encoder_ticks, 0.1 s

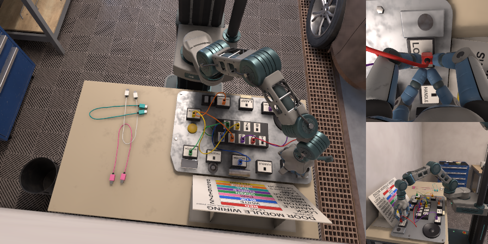R joints -27 -13 40 74 -9 61 94, 567 414 79, 1 12 -99, 69 -72 -7, 14, tips 0 -22 157, 23 0 157, 0 11 151, -10 0 151. Torso joints 593. Base. Camera 830 6 1074, -38 -3 -93, -11 99 1
1744,1902,2503,2893,1942,2737,3119,14,0,-22,157,23,0,157,0,11,151,-10,0,151,593,0,0,2048

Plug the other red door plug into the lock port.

1693,1891,2580,2751,2163,2875,2976,0,0,-9,151,3,0,147,0,6,148,-6,0,149,593,0,0,2048
